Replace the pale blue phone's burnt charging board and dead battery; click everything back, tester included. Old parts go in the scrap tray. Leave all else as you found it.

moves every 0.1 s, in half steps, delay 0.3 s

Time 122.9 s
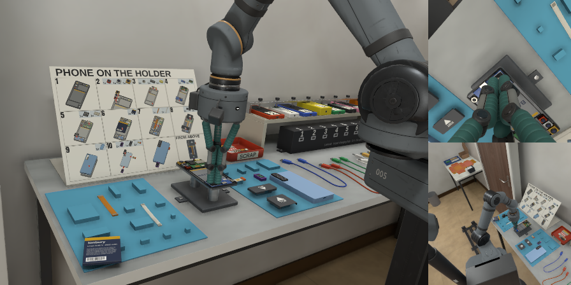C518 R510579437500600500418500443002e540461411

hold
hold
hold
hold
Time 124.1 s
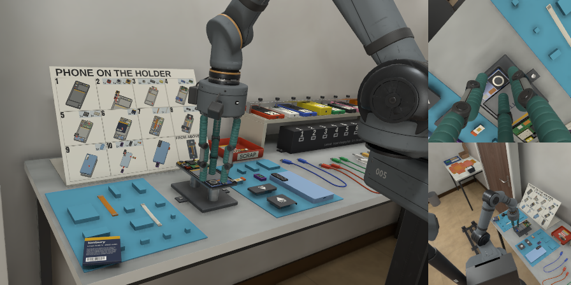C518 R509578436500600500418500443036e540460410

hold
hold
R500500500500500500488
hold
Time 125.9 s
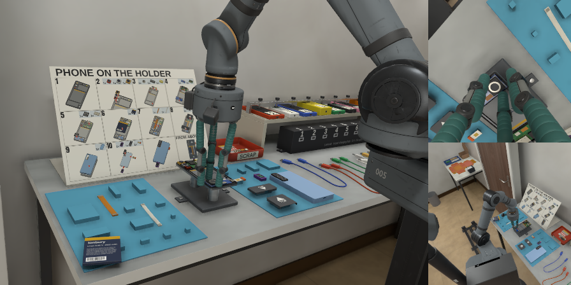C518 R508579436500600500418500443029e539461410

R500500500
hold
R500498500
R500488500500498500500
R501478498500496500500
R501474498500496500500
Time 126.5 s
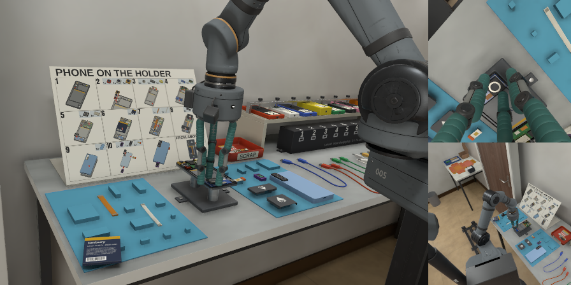C518 R508578436500600500418500443029e539461410

R501476498500496500500
R500486500
hold
hold
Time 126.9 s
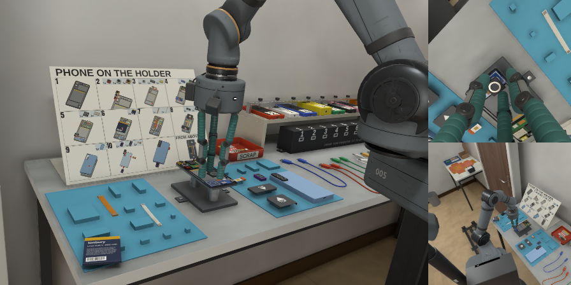C518 R508573435500600500420500441029e541458408

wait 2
R500510500
R500520500
R500524500
R500524500
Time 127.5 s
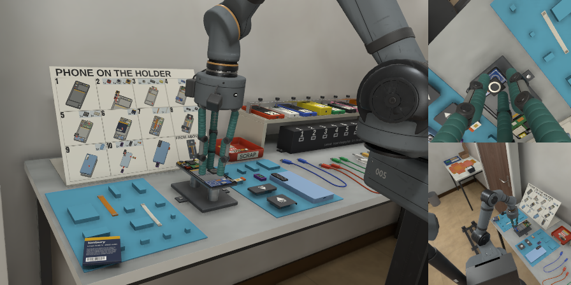C518 R508573435500600500420500440029e541458408

R501520498
R500512500
hold
R500500500500500500506
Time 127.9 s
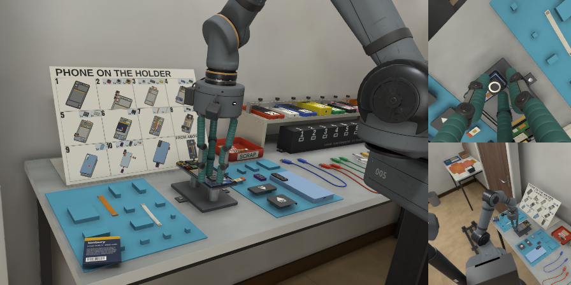C518 R508578435500600500420500440029e539461410

R500500500
hold
hold
R500498500
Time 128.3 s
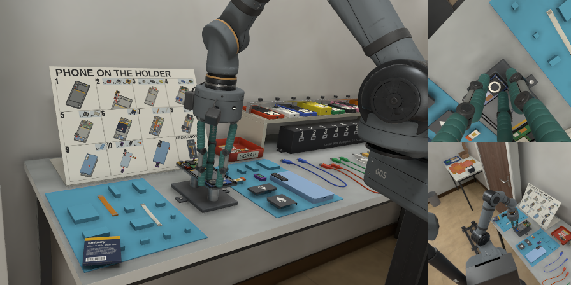C518 R509579435500600500420500440035e539461410

R500490500
R500484500
hold
hold
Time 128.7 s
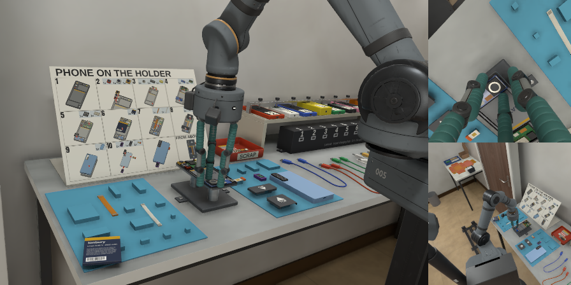C518 R509579435500600500420500440035e539461410

hold
R505500504500502500465
R510502507500504500500
R510504510500504500500
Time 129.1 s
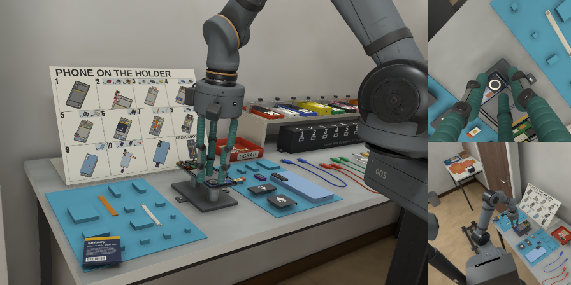C518 R508577435500600500420500440035e540460409

R508506509
R505510504500502500500
R503514500
R501518498
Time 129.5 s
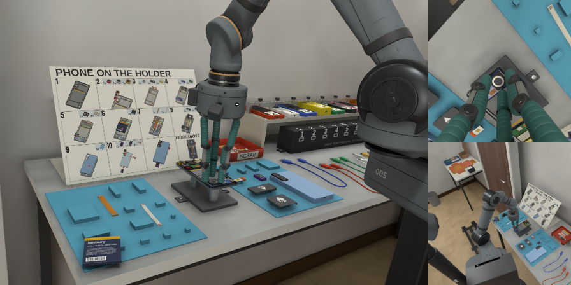C518 R510578437500600500418500442015e540460411

R500522500
R501530498
R501538498
hold
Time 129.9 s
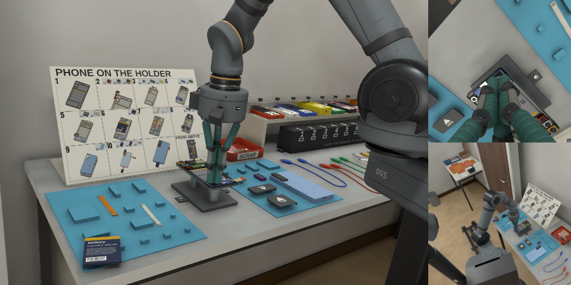C518 R511579437499600500418499443002e539461412

R500536500
R500524500
R500508500500500497524
R501492498
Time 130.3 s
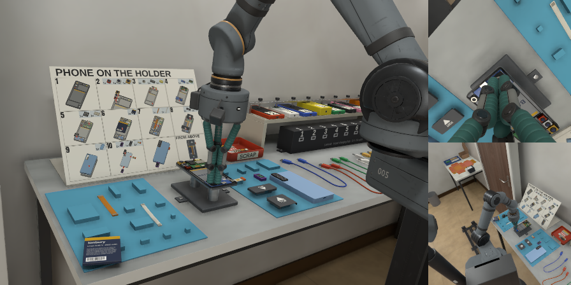C518 R511579437499600500418499443002e539461412

R501480498
R501482498
R500492500
hold
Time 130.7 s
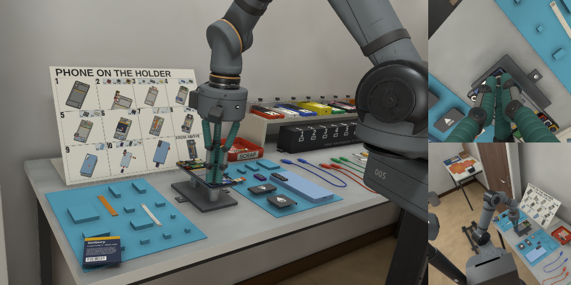C518 R511577437500600500418500443017e540460411

hold
hold
hold
R491500488500494500540
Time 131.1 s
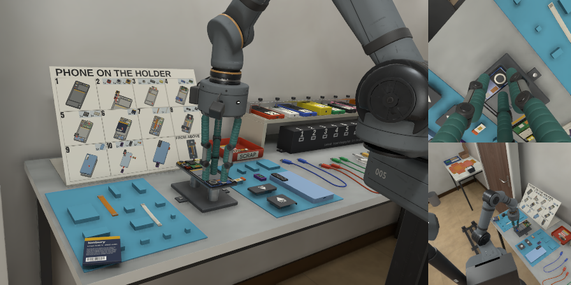C518 R511576437500600500418500443030e541459410

R481502475500486500540
R464504455500474500540
R449506435500462500540
R440510421500454500540
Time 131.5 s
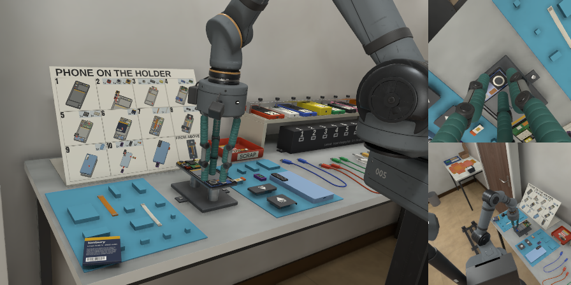C518 R508577433500600500423500437030e540460409

R436516413500450500540
R434518412500450500540
R434516412499450502536
R435516414499450502500
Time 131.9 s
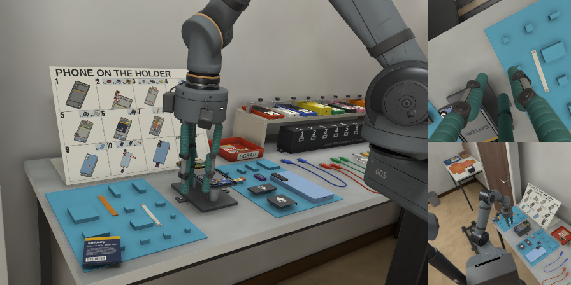C518 R497579418501600500445501416044e533462400

R433516413499448502500
R433518413499448502500
R435518414499450502500
R437516418499454502500
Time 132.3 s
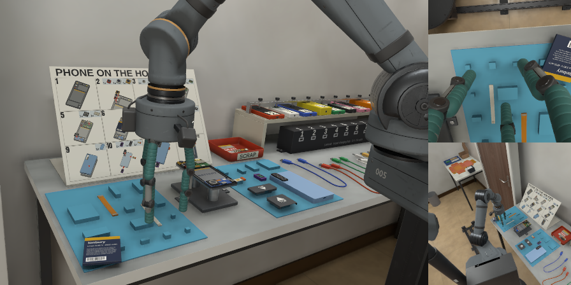C518 R482582399501600500481501402079e524468390

R444512429499458502500
R461510449498470503500
R475506470498482503500
R489502489
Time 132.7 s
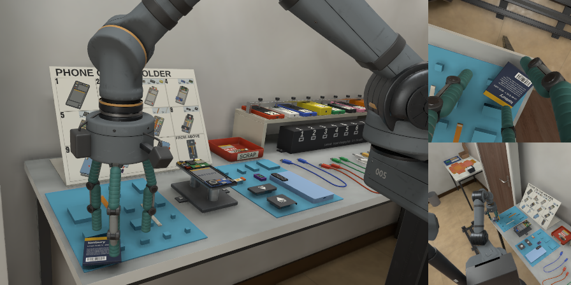C518 R468586380501600501520500402080e515476380

R497500498499498502500
hold
hold
R498504516500500500500
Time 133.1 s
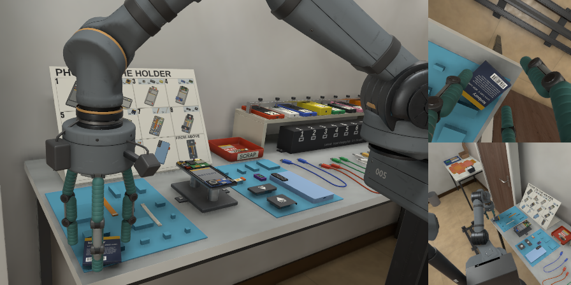C518 R466587377500600500525500403080e513478378

R496508532500498500500
R495510539500496500500
R498510536500496500500
R499506522
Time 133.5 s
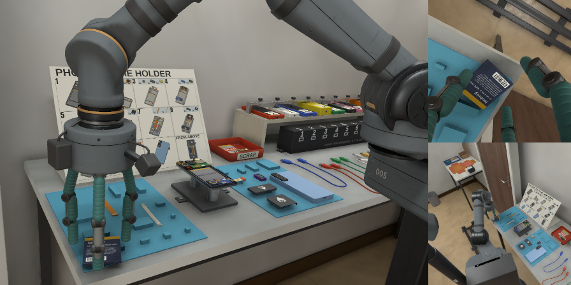C518 R466588381500600500527500404080e513478381

hold
hold
hold
hold
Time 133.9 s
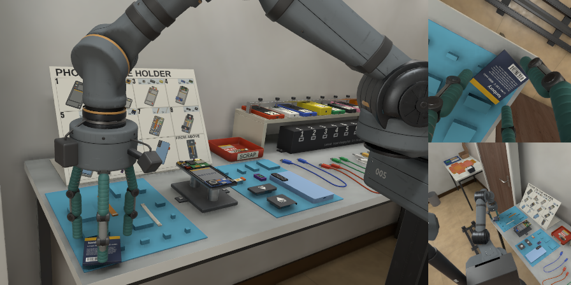C518 R465589385500600500528500404080e512479384

hold
R500500497
hold
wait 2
R499506502501500498500
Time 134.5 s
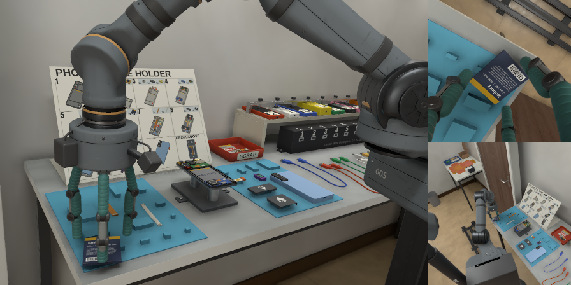C518 R465589385500600500528500404080e512479383

R499514502
R500518500501500498500
R500514500
R500506500
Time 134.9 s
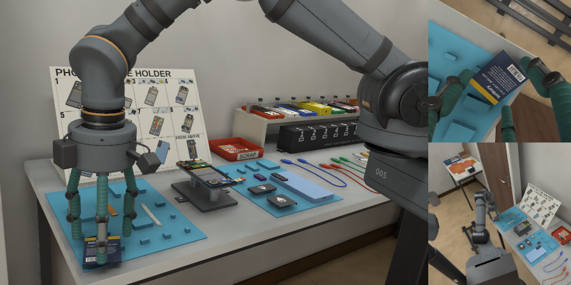C518 R465591385501600500528500404080e511480383

hold
hold
R500500500500500500483
hold
hold
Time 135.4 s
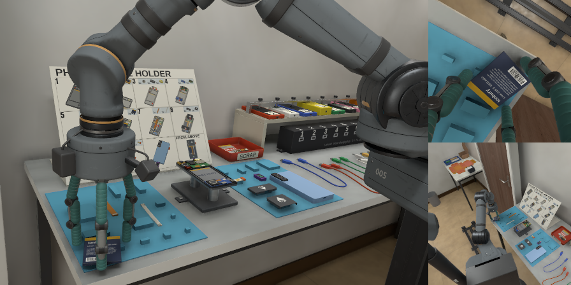C518 R465592385501600501528500404080e510481383

hold
hold
hold
hold
